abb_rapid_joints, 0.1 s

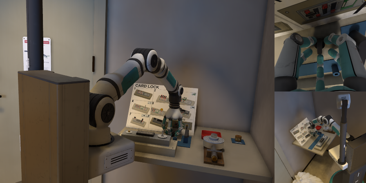R joints -13 57 65 0 59 141, 724 153 25, -1 0 -100, -61 -79 1, 40, tips 0 -28 147, 27 -9 147, 17 23 147, -16 23 147, -27 -9 146. Torso joints 709. Base. Camera -437 -701 528, 70 69 -19, 71 -70 5
MoveAbsJ [-12.9,56.6,65.1,-0.1,58.5,140.8], vmax, fine, tool0;
g_MoveTo 40.2;
Set_thumb [0.0,-27.5,146.8];
Set_index [26.6,-8.7,146.8];
Set_middle [17.0,23.3,146.5];
Set_ring [-16.4,22.8,146.7];
Set_little [-27.4,-9.1,146.3];
Set_torso [709.1];
Set_base [0.0,0.0,0.0];

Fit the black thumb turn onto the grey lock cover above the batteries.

MoveAbsJ [-13.0,56.5,65.3,-0.1,58.4,140.8], vmax, fine, tool0;
g_MoveTo 31.9;
Set_thumb [0.0,-22.6,146.8];
Set_index [21.7,-6.7,146.8];
Set_middle [14.1,19.3,146.5];
Set_ring [-13.4,18.8,146.6];
Set_little [-23.4,-7.6,146.3];
Set_base [0.1,-0.1,0.0];
